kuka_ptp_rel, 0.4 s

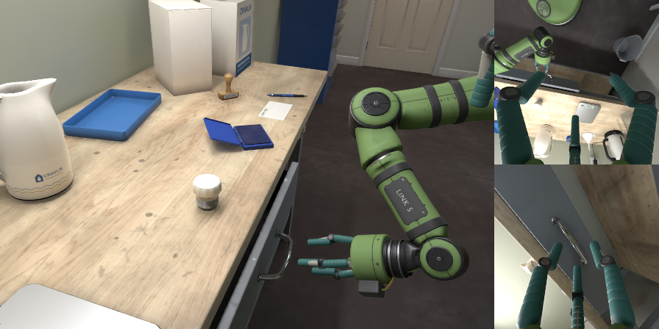R joints 78 32 -118 113 27 -114 48, 483 -264 70, 55 -69 -46, -35 31 -88, 51. L joints 142 -10 -133 38 -22 107 -143, 477 -6 482, 0 0 -100, 0 100 0, 102. Torso joints 621. Camera 820 153 594, -35 -78 -52, -92 39 4

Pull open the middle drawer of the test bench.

R: PTP_REL {A1 0.10, A2 2.62, A3 -1.12, A4 -6.01, A5 -2.54, A6 7.77, A7 -3.23}
L: PTP_REL {A1 0.10, A2 0.13, A3 0.01, A4 0.24, A5 0.01, A6 -0.10, A7 0.02}
